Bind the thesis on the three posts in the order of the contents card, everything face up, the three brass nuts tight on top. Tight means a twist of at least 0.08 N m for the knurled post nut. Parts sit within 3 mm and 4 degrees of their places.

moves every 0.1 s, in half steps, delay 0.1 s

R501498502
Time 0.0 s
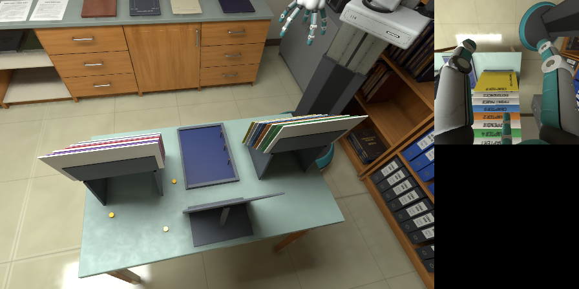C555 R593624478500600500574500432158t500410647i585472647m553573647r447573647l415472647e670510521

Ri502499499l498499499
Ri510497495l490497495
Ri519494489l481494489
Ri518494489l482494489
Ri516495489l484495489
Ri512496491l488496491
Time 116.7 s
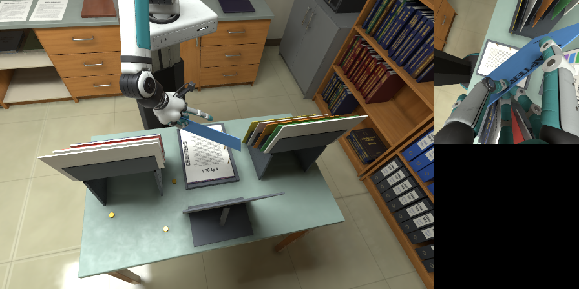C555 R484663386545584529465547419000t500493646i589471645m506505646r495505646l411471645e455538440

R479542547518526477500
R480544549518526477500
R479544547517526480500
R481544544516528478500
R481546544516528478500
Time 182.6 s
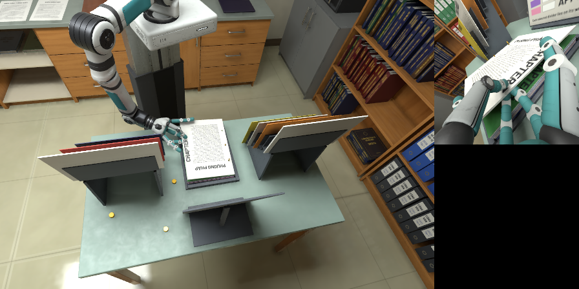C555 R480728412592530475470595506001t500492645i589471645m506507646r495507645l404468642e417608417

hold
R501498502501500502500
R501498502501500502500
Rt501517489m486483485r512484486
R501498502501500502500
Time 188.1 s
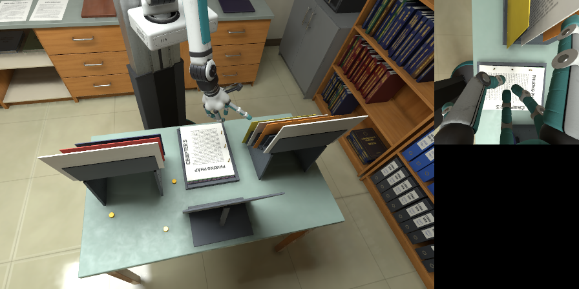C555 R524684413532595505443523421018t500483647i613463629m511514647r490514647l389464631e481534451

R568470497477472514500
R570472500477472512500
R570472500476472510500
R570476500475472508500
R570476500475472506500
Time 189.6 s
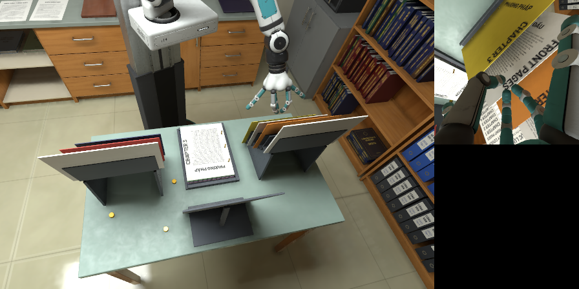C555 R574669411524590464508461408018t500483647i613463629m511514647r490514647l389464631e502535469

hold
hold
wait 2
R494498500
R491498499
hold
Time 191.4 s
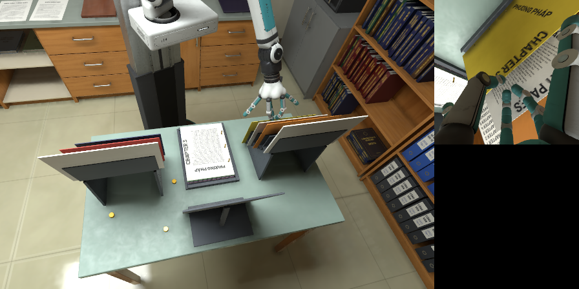C555 R573684415524590463508460409018t500483647i613463629m511514647r490514647l389464631e509543466

R496526506
R496520506
R496512506
hold
hold
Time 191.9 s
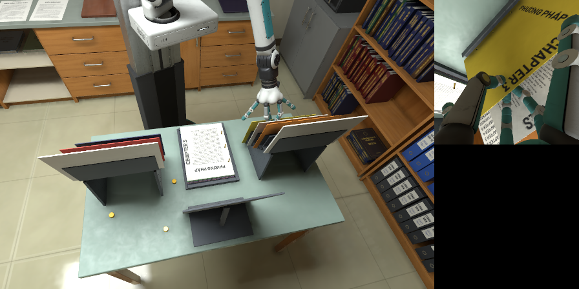C555 R573691416524590463508460409018t500483647i613463629m511514647r490514647l389464631e513547465

Rt500502500m499499500r501499500
Rt500505500m497496500r503496500
Rt500505500
Rt500505500m496496500r503496500
Rt500505500m496496500r503495500
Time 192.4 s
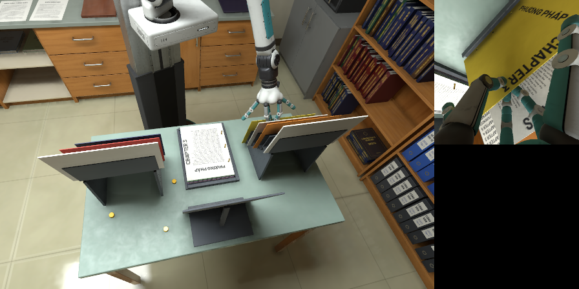C555 R573691416524590463508460409010t500488647i613463629m508511647r492511647l389464631e513547465

Rt500505500m496496500r503495500
Rt500502500m495494501r504494501
Rt500504497m497496497r504496497
Rt500513491i496501504m492489490r509489490l501500501
Rt500521485i494502505m488484484r513484484l504501503
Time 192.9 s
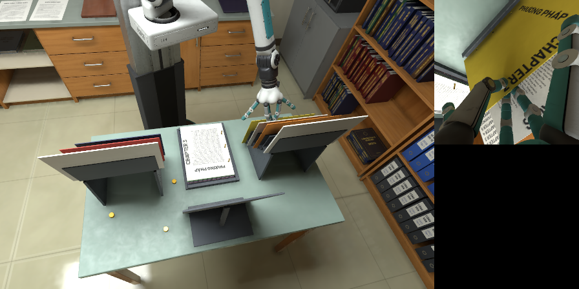C555 R573691416524590463508460409003t500491647i613463629m506507649r494507649l389464631e513547465

Rt500522484i494502505m486483484r514483484l506502506
Rt500520486i494502505r513483485l506502505
Ri494502505l506502505
Ri494502505l506502504
Ri494502504
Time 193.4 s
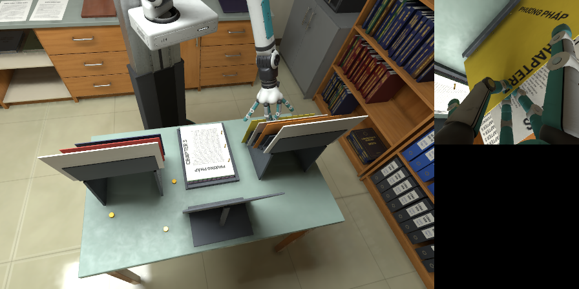C555 R573691416524590463508460409000t500494645i603467638m506507647r494507647l398467639e513547465

Ri495502503l502501501
Ri496501502l505502503
R497496499i495502503l506502504
Ri494502503
hold
Rt500518487i496501502
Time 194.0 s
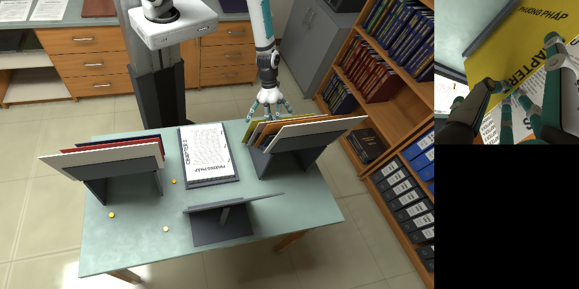C555 R573691416524590463508460409000t500494645i594470643m506507647r494507647l405469643e513547465

Ri496501502
hold
R497492499500500500500
R497482497504500501500
R498472494509498501500
R498470492509498501500
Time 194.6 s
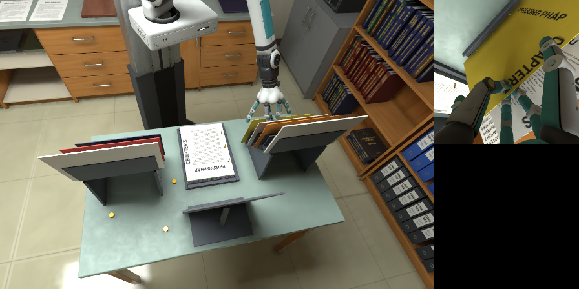C555 R573689416523591465509463408000t500494645i589471645m506507647r495507647l406469644e511545465

R495468491509498501500
R491462490509498501500
R484460490511498501500
R482458489511498501500
R466456486509498501500
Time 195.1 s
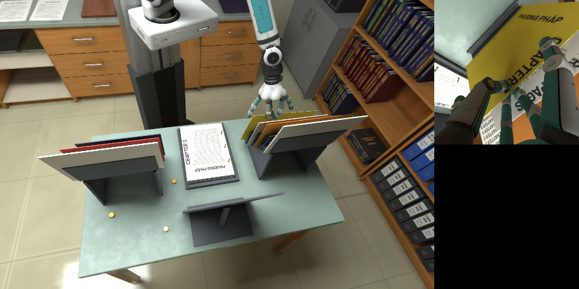C555 R571680414522594474511471405000t500494645i589471645m506507647r495507646l406469644e504539464

R434452477
R407454472
R392462472
R388474473
R386486474t500518488m485484485r514483485
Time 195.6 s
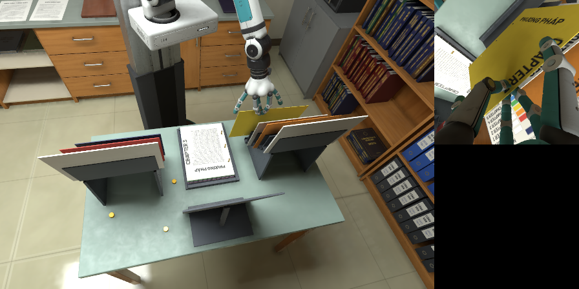C555 R550669407523595477512474404000t500494645i589471645m506506646r495506646l406469644e488529465

R384492475
R384492475
R384492475
R383492475
R385494476501500502500
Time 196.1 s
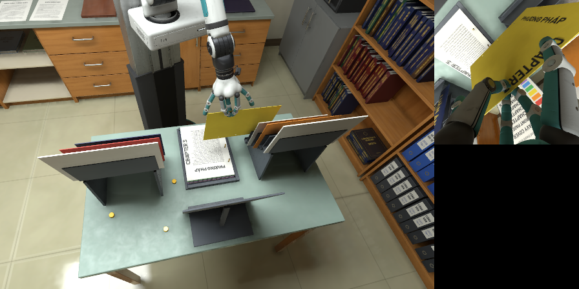C555 R520667400523595477512474404000t500494645i589471645m506506646r495507646l406469644e473524465

R388494478
R402496484504502501500
R427494494510506497500
R454496507519510494500
R475498519527514491500t500519486r514486486
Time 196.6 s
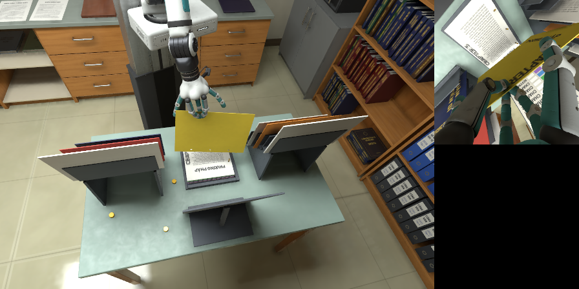C555 R496666397523595481509478403000t500493646i589471645m506506646r495505646l406469644e464523465

R487500525530516490500
R490498528532516489500
R489498531534516489500
R490498533534518489500
R490498535534518487500
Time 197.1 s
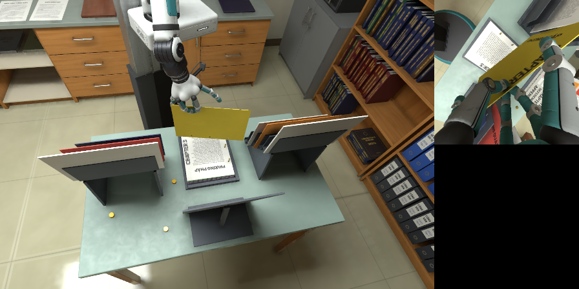C555 R492666405532594506493509401000t500493646i589471645m506506646r495505646l406469644e461525459

R493498538534518487500
R493500542534518487500
R494500546533518485500
R494500552530518484500
R494500559530520484500
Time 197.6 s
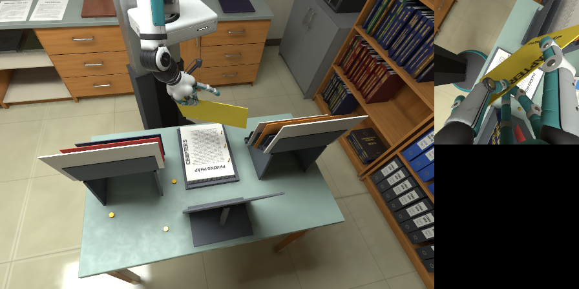C555 R491666416547584527479540411000t500493646i589471645m506505646r495505646l406469644e457527454

R496502564528522482500
R493506570524526482500t500520486m485486486r514487488
R489510569517530482500
R481516559511534484500
R473528538508534485500
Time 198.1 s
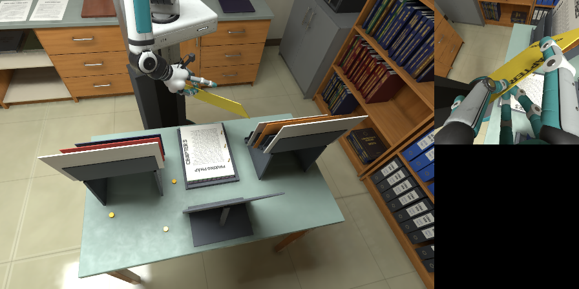C555 R490667433566569529468562428000t500493646i589471645m506506646r495505646l406469644e450529451

R466544511508530485500
R460558486508526487500
R453572465506524487500
R455576458508524485500
R460568462513524483500
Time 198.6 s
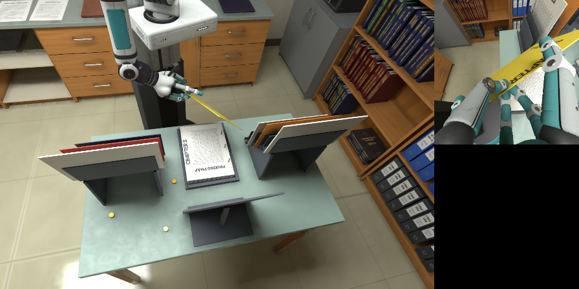C555 R480682431581557514460571443000t500493646i589471645m505506646r495505646l406469644e432548433

R467556469517524482500t500521485m487485487r513485487
R473548475520524479500
R479546482522524478500
R482544485523522480500
R482544485525522479500m487485486
